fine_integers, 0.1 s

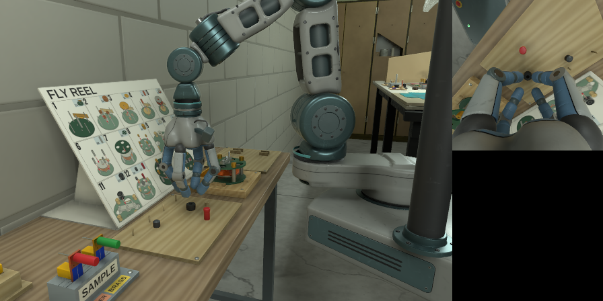R 361 328 56, 0 0 -100, 83 56 0, 30, tips 0 -24 158, 24 0 158, 0 25 158, -24 0 158. Base. Camera -233 713 317, 75 -62 -25, -64 -77 -1
36138,32814,5601,14701,27729,-35,2998,0,-2436,15791,2441,0,15776,0,2461,15774,-2425,0,15813,0,0,0

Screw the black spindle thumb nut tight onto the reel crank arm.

36170,32868,3931,14706,27728,-34,3007,0,-2443,15789,2451,0,15772,0,2472,15770,-2438,0,15809,3,1,-2
